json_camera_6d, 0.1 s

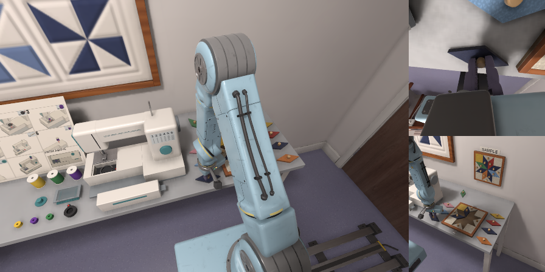R 10 166 784, -1 67 74, 80 -44 40, 13. Camera 717, 0 -67 -74
{"arm": {"position": [0.010, 0.166, 0.784], "rotation": [-0.594, -0.598, 0.538, 0.805, -0.437, 0.402], "gripper": 0.013}}

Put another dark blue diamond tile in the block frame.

{"arm": {"position": [0.010, 0.166, 0.784], "rotation": [-0.594, -0.598, 0.539, 0.805, -0.437, 0.402], "gripper": 0.007}}
